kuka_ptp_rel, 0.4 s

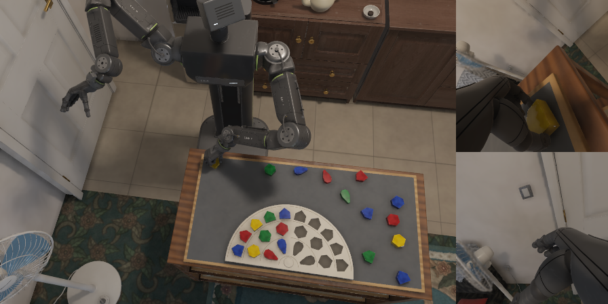R joints 30 139 -21 139 -117 63 -9, 395 -460 468, 84 -10 -53, -15 -99 -6, 81, tips 13 -10 103, 18 89 104, 3 90 105, -11 90 102, -24 88 86. L joints 82 21 -130 121 10 -46 63, 354 -19 32, 25 7 -97, -27 96 0, 28, tips 12 -10 104, 13 -65 105, 5 -36 62, -8 -34 56, -18 -33 50. Torso joints 766. Base. Camera 976 200 1570, -40 -10 -91, -13 99 -5

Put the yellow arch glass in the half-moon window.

R: PTP_REL {A1 0.06, A2 0.02, A3 -0.04, A4 0.03, A5 0.00, A6 -0.01, A7 -0.01}
L: PTP_REL {A1 2.51, A2 0.45, A3 0.57, A4 2.36, A5 2.39, A6 -0.60, A7 -0.48}
L: GRIP(10.6)
L: SET_thumb({thumb_x 0.8, thumb_y -11.5, thumb_z -1.0})
L: SET_index({index_x 1.1, index_y 9.1, index_z -1.4})
L: SET_middle({middle_x 0.0, middle_y 0.1, middle_z -3.1})
L: SET_ring({ring_x 0.0, ring_y -0.1, ring_z -3.0})
L: SET_little({little_x 0.2, little_y 0.0, little_z -2.5})
